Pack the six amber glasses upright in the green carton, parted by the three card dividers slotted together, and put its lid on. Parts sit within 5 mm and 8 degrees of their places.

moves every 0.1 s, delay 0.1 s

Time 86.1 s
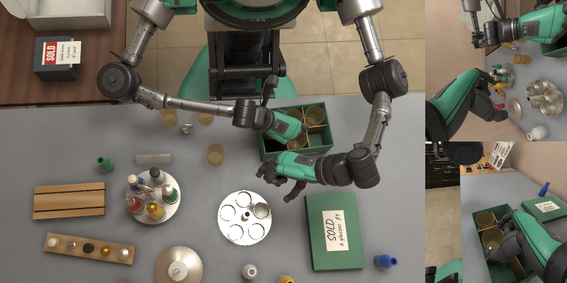C573 R562776349530584546584500446036t515511625i515580625m506545563r490542556l478542551e444743360 L540736294462581456575500434046t515495625i515411626m506457574r490460566l478461559e610734359

L490468516487500502500
Rt500501500i500501500m500499505r500498503l500500502 L487461521484500503500
Rm500500506r500498506l501498505 L485456526482501504500
Rm500500506r501498506l501497505 L484457530482501504500
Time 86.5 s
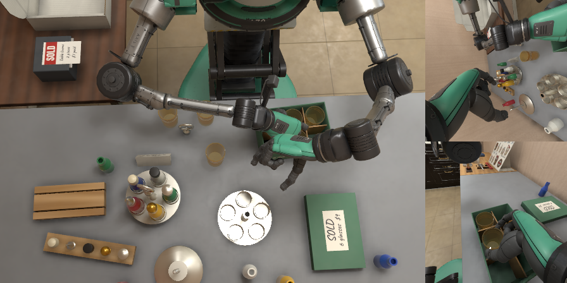C573 R562776349530584545584499446036t515511625i515581625m506544567r490541559l478542553e444743360 L535721302459569440575488435046t515495625i515411626m506457574r490460566l478461559e614733360

Rm500500506r500500503l501498505 L484460535482501504500
Rm500499505r500500502l500500502 L483464540482501505500
Rr500500502l500500502 L482470545483502505500
R500499500m500500502l500500502 L481476548484503505500
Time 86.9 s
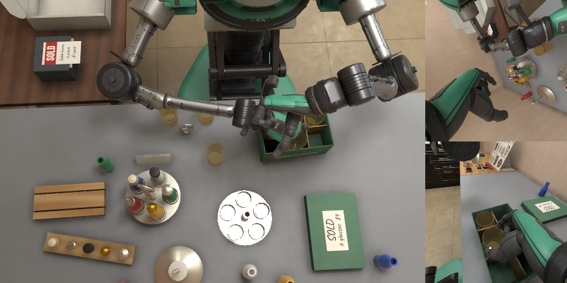C573 R562776349530584546584500446035t515512625i515581625m506543573r490540563l478540558e444743360 L528706317454549426575476438046t515495625i515411626m506457574r490460566l478461559e617733362

R500495500r500500502 L480485550486503505500e506502503
R500490499r500500502 L479493551489504506500
R500483497499499500500r500500502 L479503551493505505500
R499479493497498500500 L478512549496506504500
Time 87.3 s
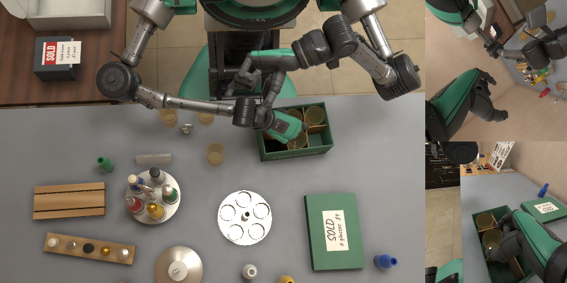C573 R562773348530584545584499446036t515512625i515581625m506544574r490540565l478540559e444741360 L519702337448533422574471439046t515495625i515411626m506457574r490460566l478461559e618734362

R497478485493494500500 L477523544501505503500
R495480478488491500500t500498500i500503500 L477532539505505502500
R492481474486488500500t500494500i500507500 L478539531510504500500
R488481473485488500500t500494500 L479544523514503498500
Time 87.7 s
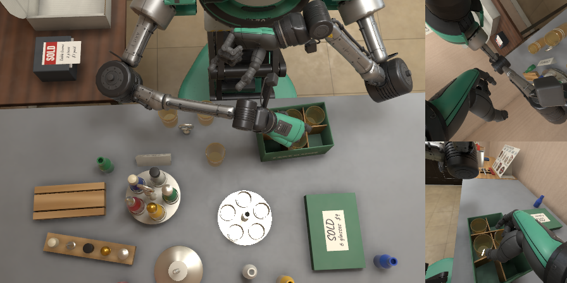C573 R559765340525590536590492457039t515510625i515584626m506544574r490540566l478540559e446738358 L509714353442536427570477433046t515495625i515411626m506457574r490460566l478461559e615742363

R484482475485487500500 L481548515517501497500
R481482476484488501500 L483551510518500495500
R479483478484488501500 L485553507518499494500
R477483479484488500500 L487553504517498493500
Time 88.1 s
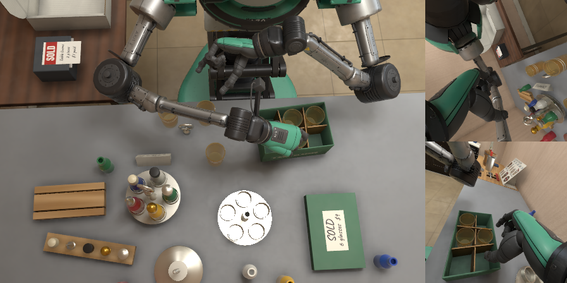C573 R552758329520596519596485476045t515506625i515588625m506544574r490540566l478540559e444734358 L502735359445556438569490429046t515495625i515411626m506457574r490460566l478461559e612751366

R475483481485487500500e489491504 L489554502517496492500
R473484483485487500500 L491554501516496491500
R471485484485488500500 L494552502515496492500
R471486486484488500500 L496548501513496492500
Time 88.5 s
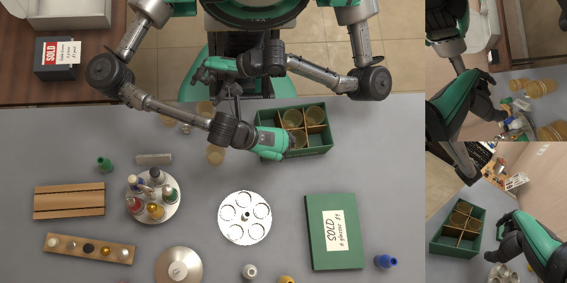C573 R541751321519598502598481497045t515506625i515588625m506544574r490540566l478540559e439732360 L499758360455574450572498431046t515495625i515411626m506457574r490460566l478461559e609758369

R470485487484487501500 L498537501510497493500
R469486489485487501500 L499524501506498495500
R468486491485488500500 L499512501503499498500
R467487493485488500500 L500504500
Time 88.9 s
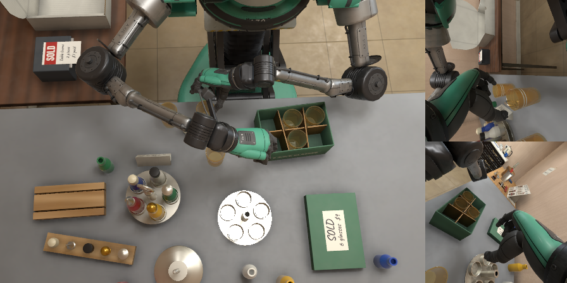C573 R529745316520597483597483518045t515506625i515588625m506544574r490540566l478540559e434731363 L498769361462582457575500433046t515495625i515411626m506457574r490460566l478461559e609761371

R466488495484487501500e482495514
R466488497485487501500e481494516
R466488500485488500500
R466489503485488500500
